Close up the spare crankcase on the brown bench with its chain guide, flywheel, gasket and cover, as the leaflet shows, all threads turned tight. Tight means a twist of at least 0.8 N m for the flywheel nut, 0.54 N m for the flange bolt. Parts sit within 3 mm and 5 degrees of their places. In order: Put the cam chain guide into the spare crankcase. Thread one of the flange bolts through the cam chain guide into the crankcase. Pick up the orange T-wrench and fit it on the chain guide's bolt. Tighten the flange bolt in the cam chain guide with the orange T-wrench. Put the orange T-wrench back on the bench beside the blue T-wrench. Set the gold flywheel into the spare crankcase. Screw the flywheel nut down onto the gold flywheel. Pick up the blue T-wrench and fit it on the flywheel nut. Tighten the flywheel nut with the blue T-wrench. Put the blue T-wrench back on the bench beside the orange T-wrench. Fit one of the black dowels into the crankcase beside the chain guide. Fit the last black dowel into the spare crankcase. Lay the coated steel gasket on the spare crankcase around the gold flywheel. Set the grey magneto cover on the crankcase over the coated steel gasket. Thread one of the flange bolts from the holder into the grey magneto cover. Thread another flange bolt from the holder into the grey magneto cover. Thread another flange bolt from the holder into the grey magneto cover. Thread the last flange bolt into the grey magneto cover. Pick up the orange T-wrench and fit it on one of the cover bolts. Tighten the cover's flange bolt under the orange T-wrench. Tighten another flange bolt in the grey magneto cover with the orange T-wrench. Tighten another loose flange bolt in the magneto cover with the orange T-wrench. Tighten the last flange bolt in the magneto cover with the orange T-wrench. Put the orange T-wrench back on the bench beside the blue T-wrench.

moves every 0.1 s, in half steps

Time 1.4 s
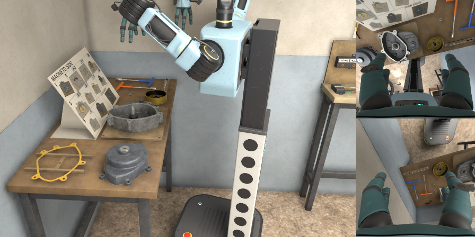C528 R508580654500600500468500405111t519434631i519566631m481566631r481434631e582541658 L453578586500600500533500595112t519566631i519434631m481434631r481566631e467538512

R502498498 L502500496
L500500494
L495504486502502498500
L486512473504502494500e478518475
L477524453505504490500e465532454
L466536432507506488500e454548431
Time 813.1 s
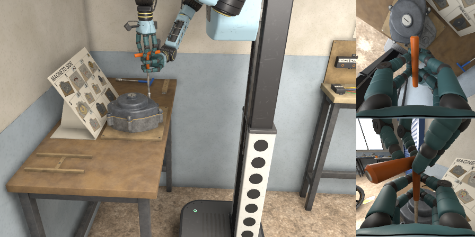C528 R467605565462499408408499538000t519498630i519508630m481506630r481496629e520551658 L468591569500600500447500585011t519512632i519485632m481486632r481513632e473504499

Lt500488494i500519491m500519491r500482491
Lt500483491i500525487m500525487r500476487
hold
L502496498500526500500r500478488
Rt500511494i500481490m500483490r500515491 L503496497500572500500t500485493
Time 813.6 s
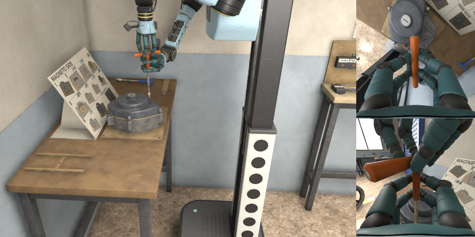C528 R467605565462499408408499538000t519498630i519508630m481506630r481496629e520551658 L468592569500600500453500588007t519510631i519487631m481487631r481511631e473504499

Rt500504498i500491496m500493496r500505497 L503498497500616500500
Rt499500500i500498499m500499499r500499500 L503498495502640500500
Rm500499499r500499500 L503498497502648500500
Rt500501499 L503498497502650500500
L503498497500650502500
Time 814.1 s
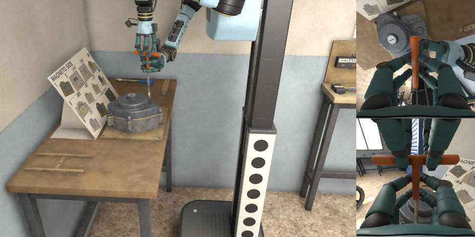C528 R467605565462499408408499538000t518495630i519509631m481507630r481493630e520551658 L468592568501600500550500586007t519510631i519487631m481487631r481511631e471509497

Rr500501499 L503498497500650502500e495518495
L503498497500650500500
Rt500504499i500493497m500494498r500505498 L502498498500650500500
Rt500510495i500484492m500485493r500514493 L502498498500650500500
Rt500515492i500478487m500479488r500520488 L502498498502650500500
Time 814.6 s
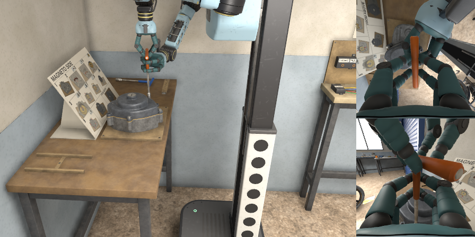C528 R467605565462499408408499538000t519497630i519507630m481506630r481495629e520551658 L468592569500600500600500494007t519510631i519487631m481488631r481511631e469513495

L502498498502650500500
Rr500518490 L502498498500650500500e498514498
Ri500479488 L502498498500652500500
L503498497500652500500
Rt500514493m500479488r500518490 L502498498500624500500
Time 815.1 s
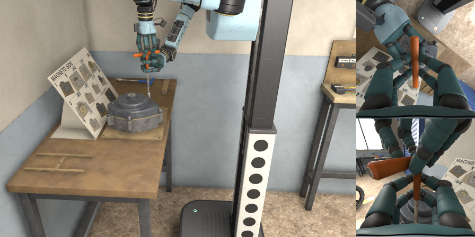C528 R467605565462499408408499538000t519498629i519507630m481506630r481496629e520551658 L468592569500600499549499413007t519510631i519487631m481488631r481511631e469517495

Ri500478488 L502498498500576500500
L502498498500534500500t500493497i500513495m500512495r500488495
Rm500479488 Lt500501500i500499500m500501500r500499500
Lt500502500i500498500m500498500r500502500
Lt500504500i500496500m500496500r500504500
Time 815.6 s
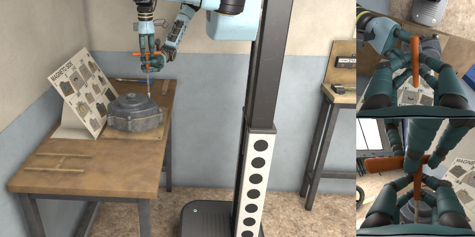C528 R467605565462499408408499538000t519498630i519508631m481506630r481496629e520551658 L468592569500600499517499402012t519513631i519484632m481486631r481514631e469518495

Lt500511500i500490500m500490500r500510500
Lt500517500i500484499m500484499r500517499
Lt500513500i500489500m500488500r500513500
Lt500506500r500507500
Li500499500m500498500
hold
L503496497
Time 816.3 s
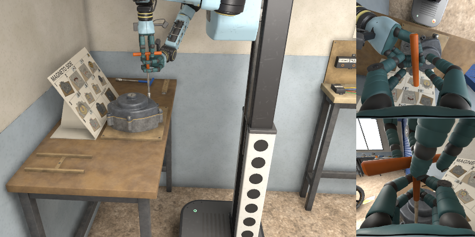C528 R467605565462499408408499538000t519498630i519508631m481506630r481496629e520551658 L468592569500600499518499402041t519528631i519471631m481471631r481529631e469518495

hold
L501484496
L501464496
L502458498500474500500
L502468498500430500500e504474499
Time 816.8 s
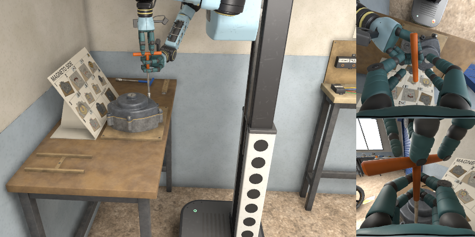C528 R467605565462499408408499538000t519498630i519508631m481506630r481496629e520551658 L468587568500600499521499402041t519528631i519471631m481471631r481529631e469516494

L503484497500390500500e505476503
L503494497500368500500
L504496499500360500500
L502498498500358502500
L502498498500358502500
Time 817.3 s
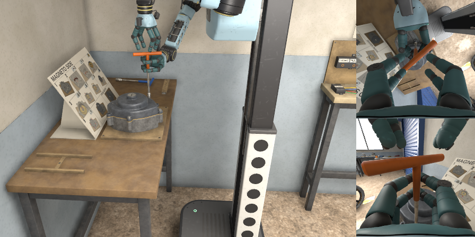C528 R467605565462498408408499538000t519498630i519508631m481506630r481496629e520551658 L468585569501600499590499456041t519528631i519471631m481471631r481529631e470511494

L503500497500358502500
L503498497502358500500e507476503
L503498497502358500500
L502498498500358500500
L502500498500358500500
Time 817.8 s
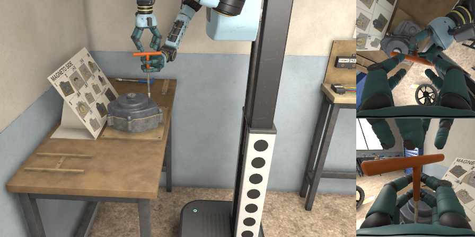C528 R467605565462498408408499538000t519498630i519508631m481506630r481496629e520551658 L468585569500600500583499555041t519528631i519471631m481471631r481529631e471507495

L501500496500356500500
L502500498500356500500
L502498498500358500500
L503498497500358500500e514472515
L503498497500358500500
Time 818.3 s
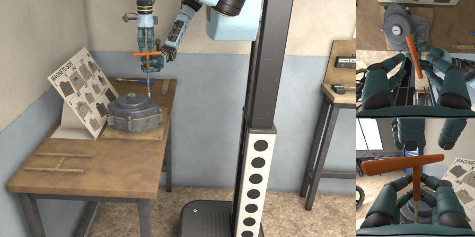C528 R467605565462499408408499538000t519498630i519508631m481506630r481496629e520551658 L468585569500600500494500600041t519528631i519471631m481471631r481529631e473502497

L503498497500358500500
L502498498500358500500
L502498498500358500500
L502498498500358500500e524468523
L502500498498358500500
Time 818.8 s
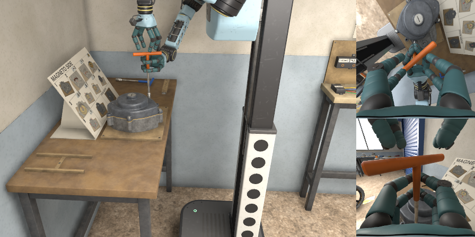C528 R467605565462499408408499538000t519498630i519508631m481506630r481496629e520551658 L468585568500600500411500545041t519528631i519471631m481471631r481529631e477496500

L502498498500358500500
L502498498500356500500e516482517
L503498497500356500500e511488512
L503500497500358500500e504498507
L501500496500358500500
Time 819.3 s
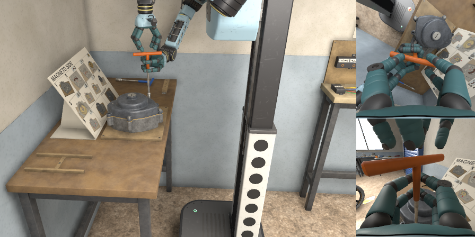C528 R467605565462498408408499538000t519498630i519508631m481506630r481496629e520551658 L468585569500600500417500445041t519528631i519471631m481471631r481529631e481491504

L502500498500358500500
L502498498500382500500
L503498497500428500500
L503498497500468500500
hold
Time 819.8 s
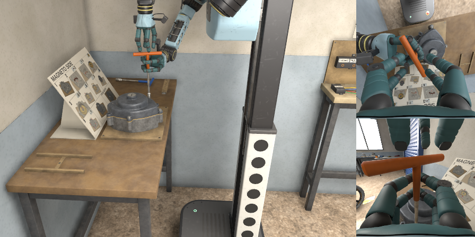C528 R467605565462498408408499538000t519498630i519508631m481506630r481496629e520551658 L468585569500600499474500403041t519528631i519471631m481471631r481529631e484488507

hold
hold
L506508499500478500500
L510518500500460500500
L510526500500462500500
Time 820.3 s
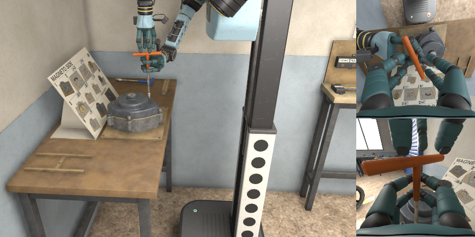C528 R467605565462499408408499538000t519498630i519508631m481506630r481496629e520551658 L468586568500600499482499402041t519528631i519471631m481471631r481529631e485488508

L506526499
L503524497
L502518498t500495500i500505500m500505500r500495500
hold
Lt500495500i500506500m500505500r500495500
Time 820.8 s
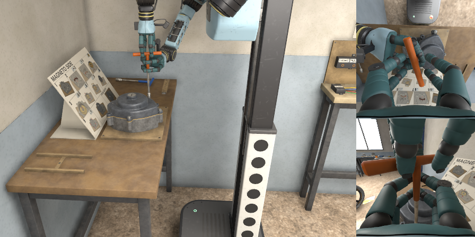C528 R467605565462499408408499538000t519498630i519508631m481506630r481496629e520551658 L469591569501600499495499400034t519525631i519474631m481474631r481526631e485489510

Lt500495500i500506500m500505500r500495500
Lt500495500i500506500m500505500r500495500
Lt500495500i500506500m500505500r500495500
Lt500495500i500506500m500505500r500495500
Lt500495500i500501500m500505500r500495500
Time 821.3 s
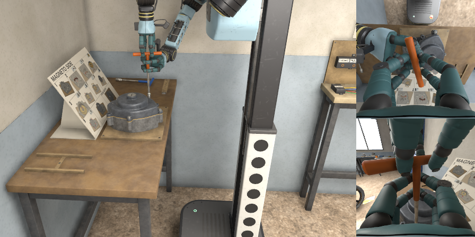C528 R467605565462499408408499538000t519498630i519508631m481506630r481496629e520551658 L469592569501600499495499400020t519517631i519482632m481481631r481519631e485490510

Lt500495500m500505500r500495500
Lt500495500m500505500r500495500
Lt500495500m500505500r500500499
Lt500495500m500505500
Lt500495500m500501500r500501500
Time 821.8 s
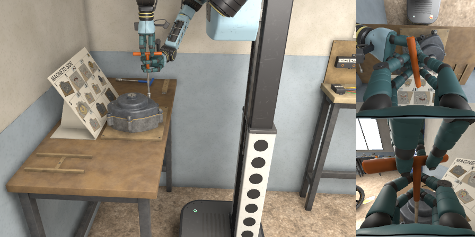C528 R467605565462499408408499538000t519498630i519508631m481506630r481496629e520551658 L469592569501600499495499400013t519510631i519481632m481487631r481517631e485490510

Lt500497499i500507498m500504498r500494498
Lt500493496i500517494m500513494r500483494
Lt500487493i500525489m500522489r500477490
Rt500508496i500486493m500487494r500510495 L502500498500506502500t500486492i500525488m500524487r500477489
Rt500501500i500496498m500497499r500501500 L502498498500546502500i500524489m500523488
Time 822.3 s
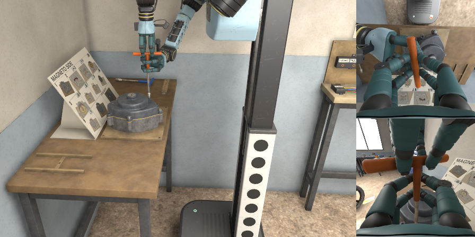C528 R467605565462499408408499538000t519498630i519508631m481506630r481496629e520551658 L469592569500600499494499400009t519508630i519484631m481489631r481514630e485490510

Rt500500499i500497499m500499499r500499500 L503498497500590500500i500523489e470526476
Ri500497499 L501498496500624500500e455544461
Rt500501499i500497498 L499498496502638500500
L499498496502642500500
L500498498500642500500
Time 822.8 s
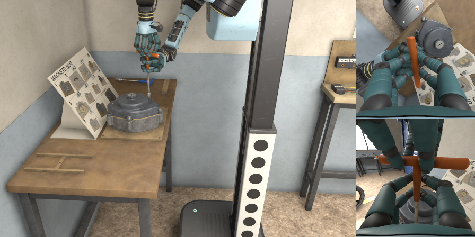C528 R467605565462499408408499538000t519496630i519509630m481507630r481493630e520551658 L468592569500600500423500436008t519508630i519484631m481489631r481514630e477496504

L502498498500642500500
Ri500497499 L502498500500642500500
Rm500497499 L502498498500642500500
Rr500502499 L502498498500642502500
L502498498502642502500
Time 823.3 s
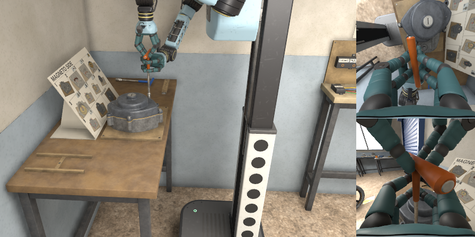C528 R467605565462499408408499538000t519496630i519509630m481507630r481493630e521551658 L468592569500600499403500524008t519508630i519484631m481489631r481514630e473503500

L503498497502642500500
L503498497500642500500
L503498497500642500500
Rm500497499 L503498497502642500500
Ri500496499 L503498497502642500500e494516489
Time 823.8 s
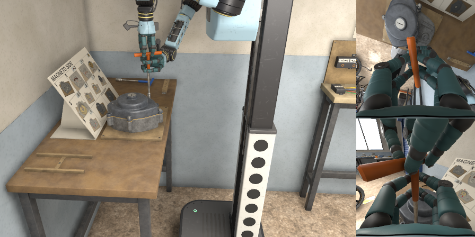C528 R467605565462499408408499538000t519496630i519509630m481507630r481493630e521551658 L468592569500600500483500598008t519509630i519484631m481489631r481514630e471509497

Rr500503500 L502498498502642500500
L502498498500644500500
Rt500502499 L502498498500644500500
Rr500503499 L503498497500642500500
L503498497502642500500
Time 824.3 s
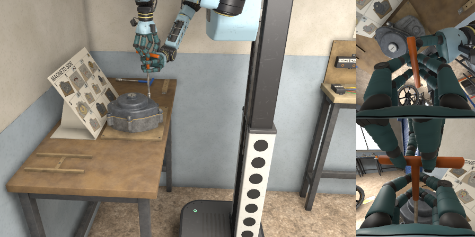C528 R467605565462499408408499538000t519495630i519509631m481507630r481494630e521551658 L468592569500600500577500564008t519509630i519484630m481489630r481514630e470513496

Rm500496499 L503498497502642500500
L502498498502642500500
L503498497500642500500e498512498
L502498498500642500500
Rt500505498i500493497m500493497r500506497 L503498497500644500500
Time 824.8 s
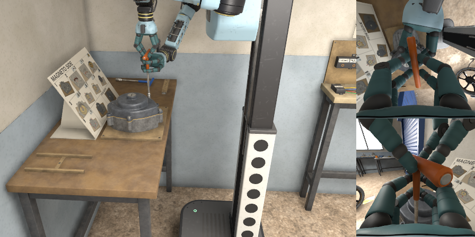C528 R467605565462499408408499538000t519495630i519509631m481507631r481494630e520551658 L468592569500600500594500466008t519509630i519484630m481489630r481514630e469516495

Rt500511495i500484492m500484492r500515492 L503498497500644500500
Rt500515492i500477487m500478487r500521487 L502498498500636500500
Rr500520488 L502498498500596500500
Rt500514493 Lt500490495i500517493m500517491r500483492
L503496497500518500500t500496499i500506498m500506498r500494498
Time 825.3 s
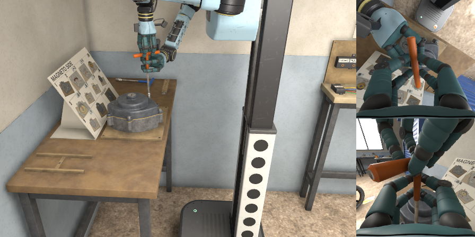C528 R467605565462499408408499538000t519498629i519507630m481506630r481495629e520551658 L468592569500600500540499409008t519509630i519484630m481489630r481514630e469518494

Lt500501500i500499500m500499500r500501500
Lt500503500i500497500m500497500r500503500
L502498498t500505500i500495500m500495500r500505500
Lt500509500i500494500m500493500r500506500
Li500496500
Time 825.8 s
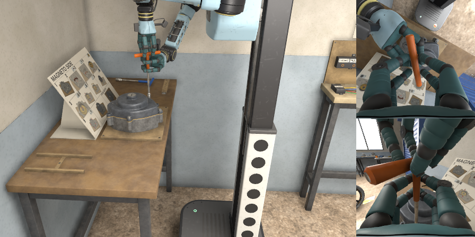C528 R467605565462499408408499538000t519498630i519508630m481506630r481495629e520551658 L468592569500600499537499407020t519515630i519479631m481484631r481519631e469518494

Li500501500r500501500
Li500503500m500499500r500499500
L503498497
L503492497
L502474498
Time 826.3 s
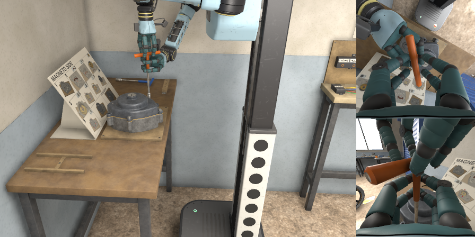C528 R467605565462499408408499538000t519498630i519508630m481506630r481495629e520551658 L468591569500600499537499407024t519520631i519480631m481480631r481520631e469518494

L502458498500492500500
L502462498502456500500
L503476497500414500500e504476499
L503490497500384500500
L502496498500372500500
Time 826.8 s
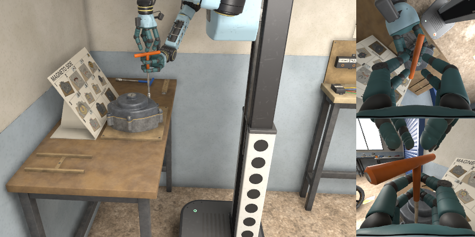C528 R467605565462499408408499538000t519498630i519508630m481506630r481495629e520551658 L468586569500600500576499435023t519520631i519480631m481480631r481520631e469514494

L502498498500368500500
L502498498500366500500
L503498497500366500500
L503498497500366502500e505480505
L503500497500366502500
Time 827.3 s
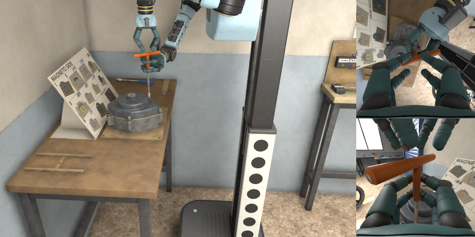C528 R467605565462499408408499538000t519498630i519508630m481506630r481495629e520551658 L468586569500600500596500527023t519520631i519480631m481480631r481520631e470511495

L502500498500366500500
L502500498500366500500
L502498498500366500500e508478507
L502498498500366502500
L503498497500366500500
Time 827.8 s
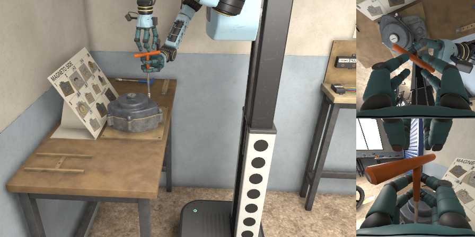C528 R467605565462499408408499538000t519498630i519508630m481506630r481495629e520551658 L468586569500600500531500595023t519520631i519480631m481480631r481520631e471506496

L503498497500366500500
L503498497500374500500
L502498498500410500500
hold
hold
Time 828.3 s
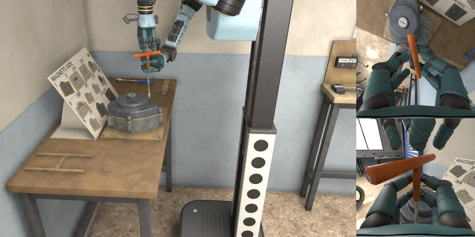C528 R467605565462499408408499538000t519498630i519508630m481506630r481495629e520551658 L468585569500600500464500593023t519520631i519480631m481480631r481520631e473503497

hold
hold
L501510496500478502500
L501520496500460502500
L501526496500462500500
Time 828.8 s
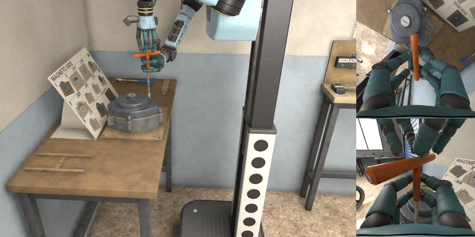C528 R467605565462499408408499538000t519498630i519508630m481506630r481495629e520551658 L468587569500600500454500589023t519520631i519480631m481480631r481520631e473503498

L502528498e502504510
L501524496e500508510
L502518498t500496500i500505500m500505500r500496500
hold
Lr500496500
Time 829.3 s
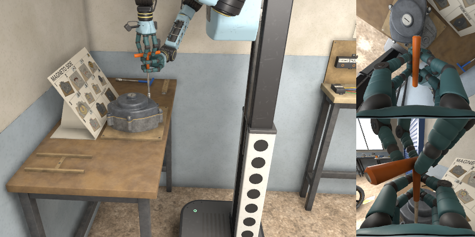C528 R467605565462499408408499538000t519498630i519508630m481506630r481495629e520551658 L468592569500600500446500584017t519517631i519484631m481484631r481517631e473504499

Lt500496500i500505500m500505500r500496500
Li500505500m500505500r500496500
Lt500496500m500505500r500496500
Lt500499500i500503499m500504499r500497499
Lt500493497i500512495m500512495r500488495
Lt500487494i500521489m500521489r500479490
Lt500485493i500523488m500523487r500477488
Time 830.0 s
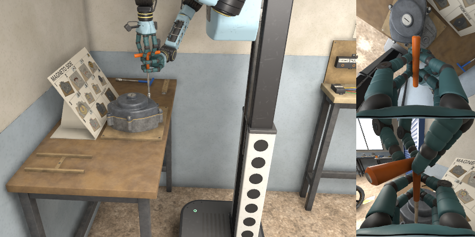C528 R467605565462499408408499538000t519498630i519508630m481506630r481495629e520551658 L468592569500600500446500584009t519513630i519488631m481488631r481513631e473504499

L503498497500508502500
L503498497500548500500
Rt500508496i500486493m500488493r500511494 L503498497500596500500m500522489
Rt500501499i500496498m500498498r500501499 L503498497500630500500
Rt500500499i500497499m500499499r500499500 L502498498500646500500
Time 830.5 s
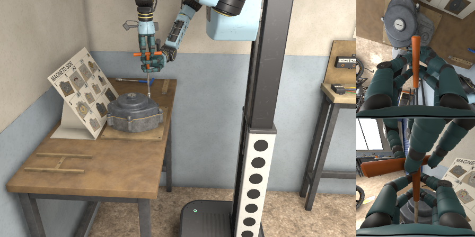C528 R467605565462499408408499538000t519497630i519509631m481506630r481495630e520551658 L468592569500600500487500599008t519513630i519488630m481489631r481513630e472507498

Ri500497498m500499499 L502498498500650500500
Rt500501499 L502498498502650500500
L503498497502650500500e494518493
Rt500501500i500497499m500498499r500502499 L503498497502650500500
L504498499500652500500
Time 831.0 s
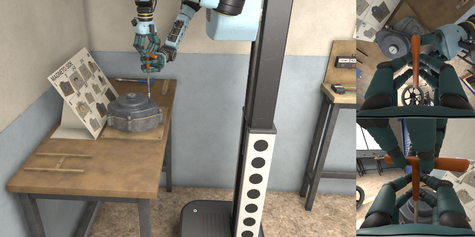C528 R467605565462499408408499538000t519496630i519509630m481507630r481493630e521551658 L468592569501600500582499557008t519513630i519488631m481489631r481513630e470511496

L502498500500652500500
Rm500497499 L502498498500652500500
Rt500502499 L502498498502650500500
L502498498502650500500e497512497
Rt500505498i500493497m500494498r500506498 L503498497502650500500
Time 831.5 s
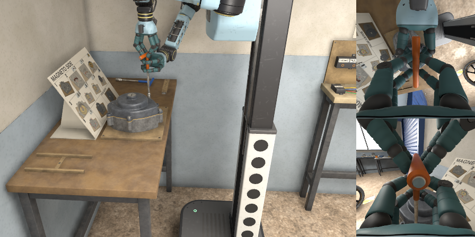C528 R467605565462499408408499538000t519496630i519509630m481507630r481493630e521551658 L468592569501600499592499461008t519513630i519488631m481489631r481513630e469515495

Rt500510495i500484492m500485493r500514493 L503498497502652500500
Rt500515492i500477487m500479488r500521488 L503498497500644500500
Rm500479488 L502498498500602500500
Rt500513493r500519489 L502498498500554500500t500490496i500517492m500517492r500483493
Lt500497499i500506498m500506498r500494498
